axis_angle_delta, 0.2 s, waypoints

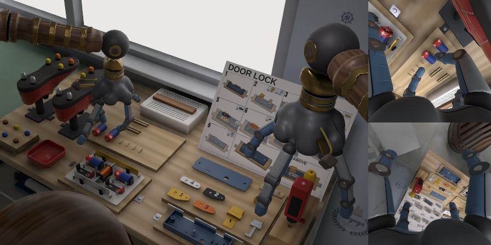R 594 -228 345, 0 0 -100, 0 100 0, 195, tips 0 -110 179, 109 0 179, 0 109 179, -109 0 179. L 641 438 79, -6 7 -100, -23 97 8, 44, tips 0 31 179, 143 0 160, 0 -33 179, -145 0 159. Base. Camera -8 -479 936, 58 54 -61, 70 -71 5

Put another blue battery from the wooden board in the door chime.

right position: 0.0 0.0 0.0
left position: 0.0 -0.2 -2.0; rotation: 0.77 0.64 0.00 2.6; gripper: 3.5; thumb: 0.0 -0.6 0.0; index: 0.3 0.0 -0.2; middle: 0.0 0.5 0.0; ring: -0.2 0.0 -0.2
base: 0.0 0.0 0.0
